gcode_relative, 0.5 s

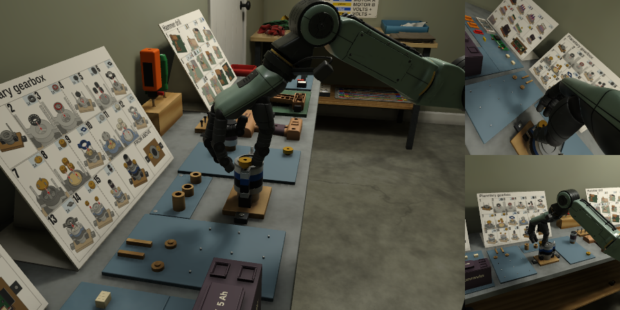R 596 -16 111, -1 0 -100, 100 -7 -1, 33, tips 14 26 149, 30 78 150, 8 79 150, -13 48 79. Camera 753 660 437, -19 -89 -42, -98 21 0

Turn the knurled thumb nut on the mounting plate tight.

G91 G1 X-5.3 Y-39.3 Z-0.7 A0.0 B0.0 C0.1 S25.4
M100 (thumb) 0.8 0.7 -0.3
